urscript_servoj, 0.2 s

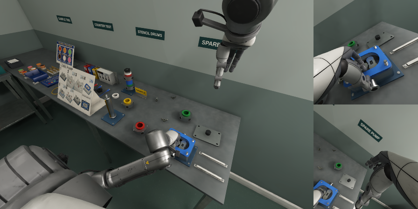R joints 113 36 -71 93 -100 91 -99, 558 74 508, 0 0 -100, 100 0 0, 104, tips 9 -10 133, 25 112 135, 7 113 135, -11 113 131. L joints 3 24 -35 126 -2 -79 48, 502 161 75, 6 -14 -99, -100 -2 -6, 5, tips 17 -36 123, 19 -66 124, 7 -49 67, -11 -46 61. Torso joints 853. Base. Head 31 41. Camera 128 45 719, 64 39 -66, 52 -85 0
servoj([1.9667, 0.6250, -1.2461, 1.6163, -1.7443, 1.5869, -1.7296]) # right
rq_move(0) # right
set_thumb([0.009, -0.010, 0.133]) # right
set_index([0.025, 0.112, 0.135]) # right
set_middle([0.007, 0.113, 0.135]) # right
set_ring([-0.011, 0.113, 0.131]) # right
servoj([0.0492, 0.4142, -0.6161, 2.2003, -0.0371, -1.3771, 0.8399]) # left
rq_move(243) # left
set_thumb([0.017, -0.036, 0.123]) # left
set_index([0.019, -0.066, 0.124]) # left
set_middle([0.007, -0.049, 0.067]) # left
set_ring([-0.011, -0.046, 0.061]) # left
set_torso([0.853])
set_base([0.000, 0.000, 0.0000])
set_head([0.5491, 0.7194])

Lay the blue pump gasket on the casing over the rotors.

servoj([1.9672, 0.6254, -1.2458, 1.6173, -1.7441, 1.5872, -1.7290]) # right
servoj([0.0416, 0.4120, -0.6189, 2.1872, -0.0441, -1.3596, 0.8410]) # left
rq_move(255) # left
set_thumb([0.019, -0.049, 0.118]) # left
set_index([0.021, -0.052, 0.116]) # left
set_base([0.000, 0.000, 0.0004])
